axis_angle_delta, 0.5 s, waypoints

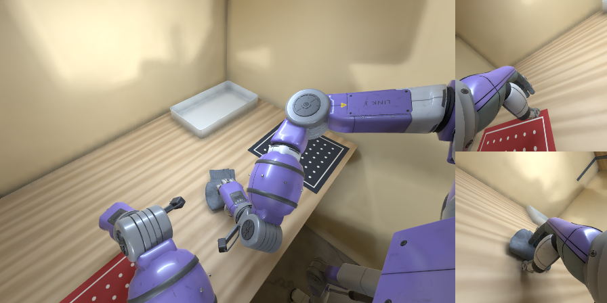R 450 73 26, 35 -19 -92, 81 -43 40, 43, tips 15 18 124, 21 77 125, 4 77 125, -13 77 122. L 551 312 85, 14 2 -99, -98 -16 -14, 35, tips 15 -21 124, 21 -72 126, 4 -71 125, -13 -73 121. Base. Camera 233 324 596, 44 -53 -72, -76 -66 2

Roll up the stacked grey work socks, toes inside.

right position: 0.1 -0.1 -0.5; rotation: -0.59 -0.57 -0.57 0.2; gripper: 2.9; thumb: 0.0 0.7 0.0; index: 0.0 -0.9 0.0; middle: 0.0 -0.7 0.0; ring: 0.0 -1.1 0.0
left position: 0.1 0.0 0.0; gripper: 3.5; thumb: 0.0 0.0 0.0; index: 0.0 0.0 0.0
base: 0.0 0.0 0.0
